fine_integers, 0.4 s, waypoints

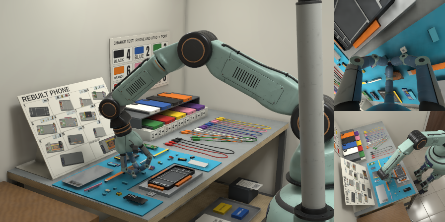R 536 41 12, -23 -25 -94, 87 38 -31, 11, tips 0 -13 132, 12 6 133, -12 7 133. Base. Camera -320 1192 614, 53 -81 -26, -84 -55 1
53619,4138,1155,-16417,-25588,5263,1114,0,-1278,13220,1213,643,13265,-1237,698,13292,0,0,0

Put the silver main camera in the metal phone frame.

53679,5075,1803,-16698,-26014,3243,568,0,-1173,13133,915,510,13068,-913,531,13076,4,-1,0
